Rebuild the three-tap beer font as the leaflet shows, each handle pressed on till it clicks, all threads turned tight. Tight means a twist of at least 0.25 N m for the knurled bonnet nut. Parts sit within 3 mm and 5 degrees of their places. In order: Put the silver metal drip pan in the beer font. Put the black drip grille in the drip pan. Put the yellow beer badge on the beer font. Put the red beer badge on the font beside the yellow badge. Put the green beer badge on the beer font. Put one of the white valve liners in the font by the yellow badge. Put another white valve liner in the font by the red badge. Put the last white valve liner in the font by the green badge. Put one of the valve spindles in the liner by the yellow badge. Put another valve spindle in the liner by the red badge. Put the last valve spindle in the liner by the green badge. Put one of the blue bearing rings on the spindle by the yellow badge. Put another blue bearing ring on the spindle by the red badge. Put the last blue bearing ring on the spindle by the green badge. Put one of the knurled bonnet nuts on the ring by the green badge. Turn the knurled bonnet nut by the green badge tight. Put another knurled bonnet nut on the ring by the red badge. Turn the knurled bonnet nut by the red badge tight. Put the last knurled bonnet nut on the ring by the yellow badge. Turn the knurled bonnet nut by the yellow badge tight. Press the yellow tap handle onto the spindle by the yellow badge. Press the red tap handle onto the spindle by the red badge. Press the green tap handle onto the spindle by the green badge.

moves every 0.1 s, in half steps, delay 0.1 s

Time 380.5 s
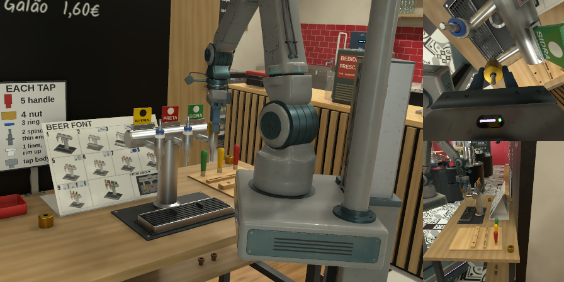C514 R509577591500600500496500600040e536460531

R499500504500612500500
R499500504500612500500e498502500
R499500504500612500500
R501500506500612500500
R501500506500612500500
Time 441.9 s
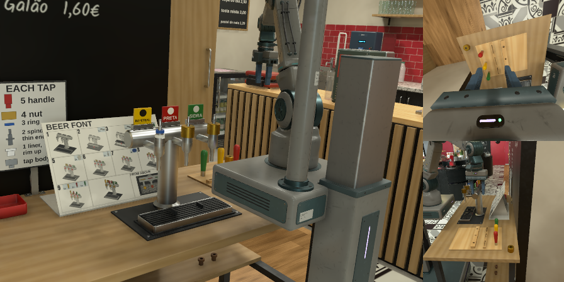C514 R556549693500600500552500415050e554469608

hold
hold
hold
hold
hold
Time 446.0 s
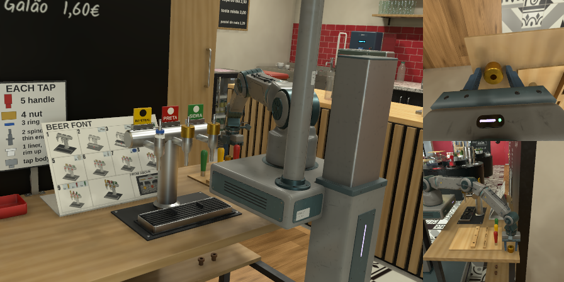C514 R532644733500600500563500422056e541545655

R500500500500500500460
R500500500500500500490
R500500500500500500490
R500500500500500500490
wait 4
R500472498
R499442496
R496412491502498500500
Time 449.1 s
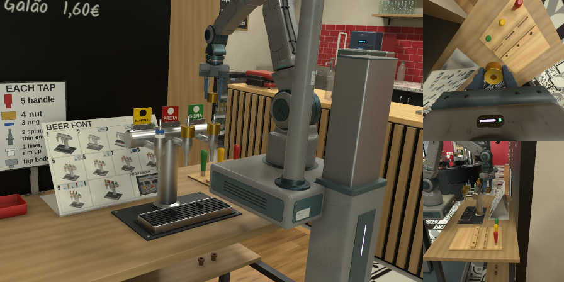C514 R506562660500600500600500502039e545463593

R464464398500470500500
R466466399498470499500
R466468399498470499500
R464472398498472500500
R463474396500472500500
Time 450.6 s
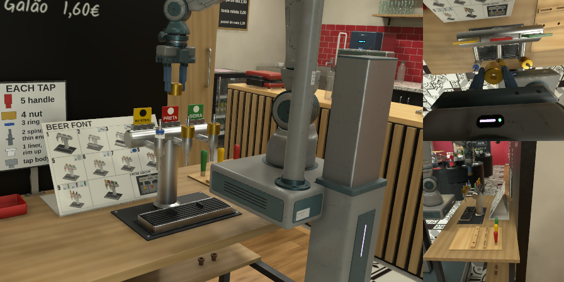C514 R476547577500600500578500563039e556457564

R476556428
R484572452
R492566477
R499548494
R500522502
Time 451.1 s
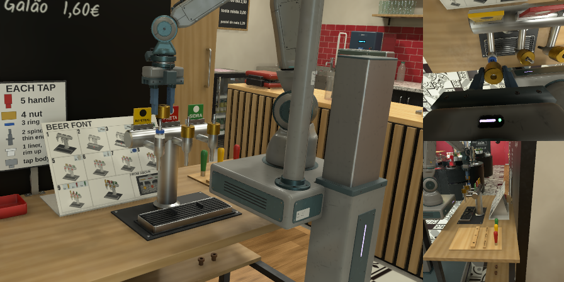C514 R469562560500600500578500563039e545458567

R502506501
hold
hold
hold
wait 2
R493500504
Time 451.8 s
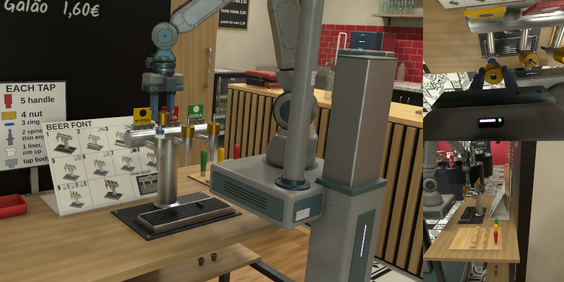C514 R470565560500600500578500563039e543459567

R487500507500498500500
R491500506
hold
hold
hold
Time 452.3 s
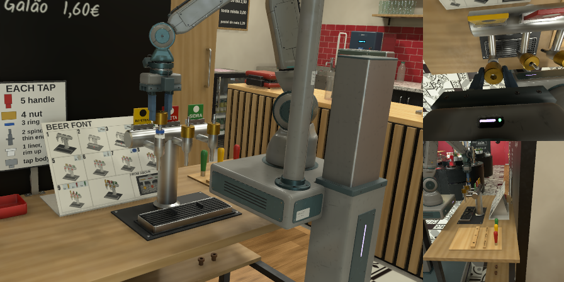C514 R468565561500600500577500563039e542459568

hold
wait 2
R500500500500474500500
R500504498500428500500
R500508498500396500500
R500510498500386500500
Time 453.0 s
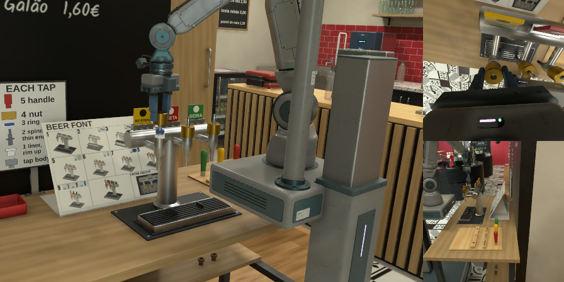C514 R468566561500600500551500586039e541459569

R500510500500384500500
R502508500500384500500
R501508498500384500500
R502508500500382500500
R502510500500382500500
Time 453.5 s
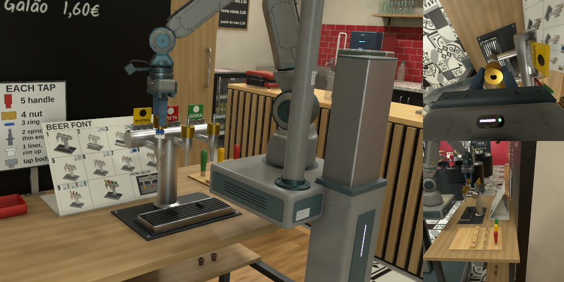C514 R468569560500600501448500586039e540460571

R502510500499384502500e494504524
R500508500499384502500e494504526
R500508502500384502500e494506524
R502508500500382500500e494508524
R502508500500382500500
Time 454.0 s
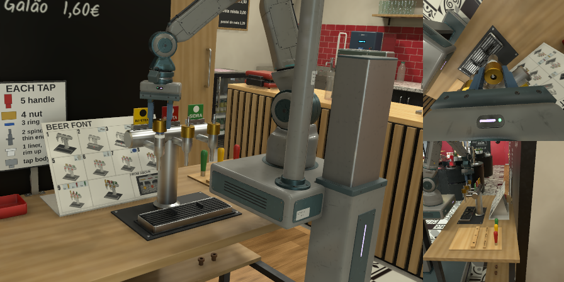C514 R468571560499600500400499494039e538461577

R502508501500384500500
R500508502500384502500
R500510502500410502500
R500510502500456500500
R500510500
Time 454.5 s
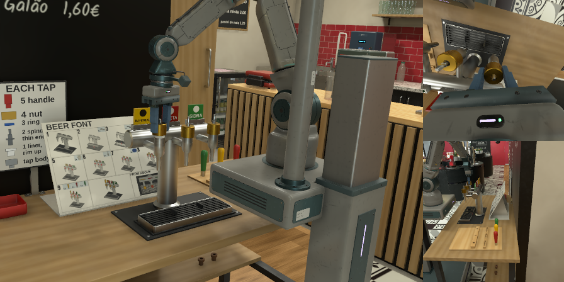C514 R469574560499600500447500415039e536464585

R500510500
R500508502
hold
hold
R499500502500500500500
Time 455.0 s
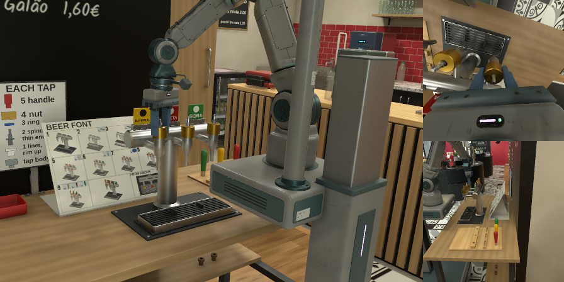C514 R469576560499600500448500415039e534465587

hold
R500500500
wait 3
R500500502500548500500
R499502502500598500500
R499502502500618500500
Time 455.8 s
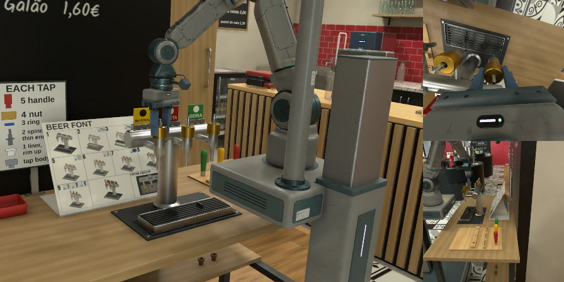C514 R469576560499600500437499422039e534464585

R501502504500620498500
R501502504500620498500
R501502504500620498500
R501502504500620498500
R503502503500620498500
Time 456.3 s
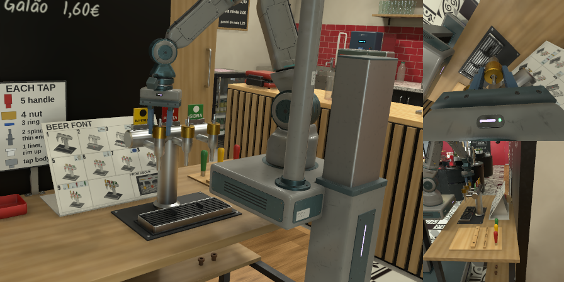C514 R468576560499600500402499520039e535462577

R503504503500620500500
R503504503500620498500
R503504503500620498500
R503504503500620498500
R504504501500620498500
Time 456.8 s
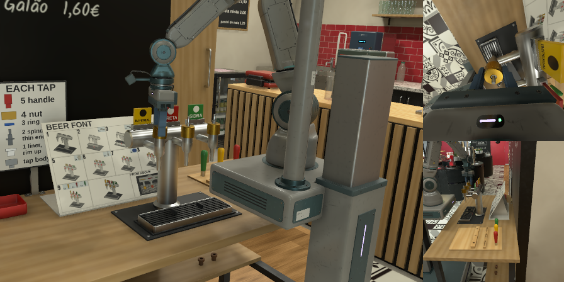C514 R468576560499600500474500597039e536461572

R504504501500620498500
R504504501500620498500
R504504501500620498500
R502504501500620498500
R502504500500620498500
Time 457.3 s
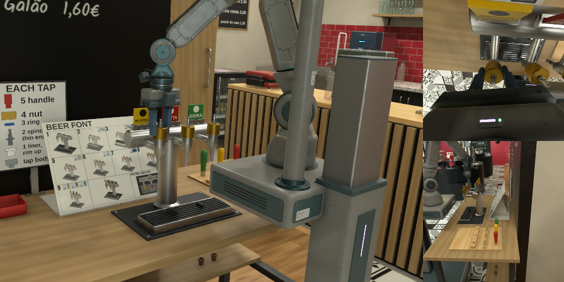C514 R468576561499600499575501566039e536461568

R502504500502620500500
R502504500502620500500
R502504500500618498500
R500504500500618498500
R500504500500620498500
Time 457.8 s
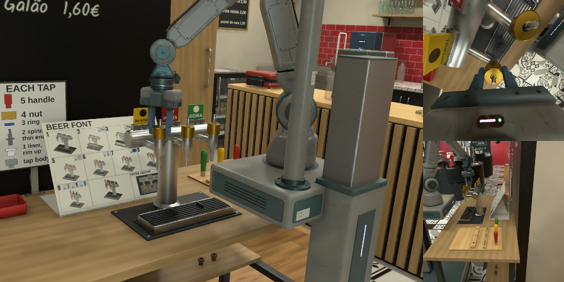C514 R469576561499600500593501463039e536461565

R500506500500604500512
R500506500500520500500
R500506500502432500500
R500500500502388500500
R500498502500380500500
